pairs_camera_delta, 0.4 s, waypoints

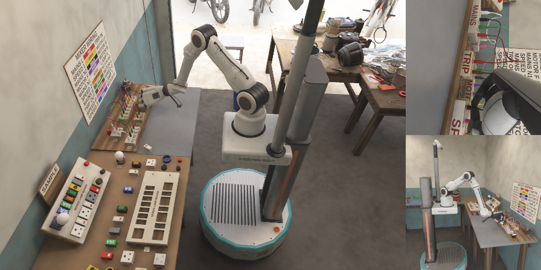R -385 -208 1737, -63 1 77, -70 42 -58, 0, tips 19 55 154, 26 81 158, 9 64 89, -14 61 80, -31 59 72. Base. Camera 1132, 0 -71 -71

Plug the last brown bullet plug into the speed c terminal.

position x=+42 y=+1 z=-48 rotation rx=+0.4 ry=-2.6 rz=-2.7 grip=+8 thumb thumb_x=+3 thumb_y=-9 thumb_z=+1 index index_x=-1 index_y=+8 index_z=-1 middle middle_x=+0 middle_y=-1 middle_z=+8 ring ring_x=+0 ring_y=-3 ring_z=+9 little little_x=+0 little_y=-2 little_z=+4 | base forward=+0 left=+0 turn_left=+0.0
